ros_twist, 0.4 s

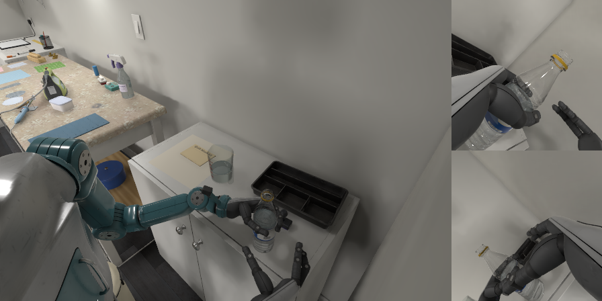R 522 138 142, 0 100 0, 100 0 0, 96, tips 15 -12 123, 21 106 124, 4 106 125. L 538 219 112, 50 -87 0, -87 -50 0, 27, tips 16 -23 123, 21 -68 124, 4 -60 124. Camera 426 -170 655, 0 80 -60, 100 -3 -3

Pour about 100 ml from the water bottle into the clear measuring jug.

right_twist: {linear: {x: 0.000, y: 0.000, z: 0.000}, angular: {x: 0.00, y: 0.00, z: 0.00}}
right_gripper: {position: 0.096}
right_thumb: {thumb_x: 0.000, thumb_y: 0.000, thumb_z: 0.000}
right_index: {index_x: 0.000, index_y: 0.000, index_z: 0.000}
right_middle: {middle_x: 0.000, middle_y: 0.000, middle_z: 0.000}
left_twist: {linear: {x: 0.000, y: 0.000, z: 0.000}, angular: {x: 0.00, y: 0.00, z: 0.00}}
left_gripper: {position: 0.008}
left_thumb: {thumb_x: 0.000, thumb_y: 0.000, thumb_z: 0.000}
left_index: {index_x: -0.002, index_y: 0.005, index_z: -0.001}
left_middle: {middle_x: 0.001, middle_y: 0.007, middle_z: -0.001}
